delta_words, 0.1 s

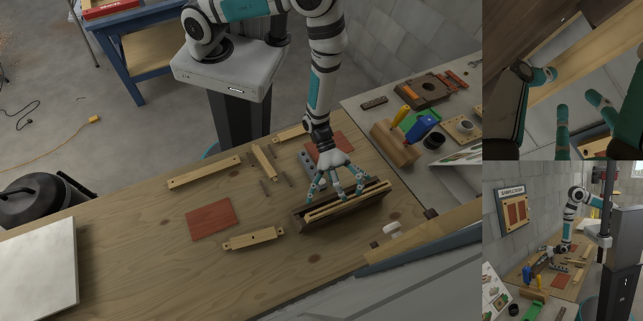R 282 779 317, 32 42 -85, 13 -91 -40, 54, tips 0 -24 147, 111 -36 129, 24 33 146, -24 33 147, -111 -36 130. Base. Camera 906, -6 86 50, 100 7 0

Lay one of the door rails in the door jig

R up 1 tipaway 3 open 1t500500500i501500500m500500500r500500500l499500499 B500500500
